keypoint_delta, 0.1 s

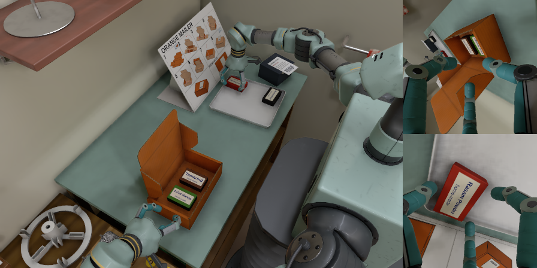R 144 892 1051, 0 100 0, -56 0 -83, 81, tips 0 -60 147, 37 21 147, -37 22 147. L -103 773 353, 38 62 69, -29 79 -54, 44, tips 0 30 146, 26 -15 147, -26 -15 146. Base. Camera 933, 0 76 64, 100 1 0

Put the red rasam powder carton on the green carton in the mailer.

R500518499503499504498499497t500499500i501501500m499500500 L500500500500497502498504498t500500500i500500500m500500500 B500500500
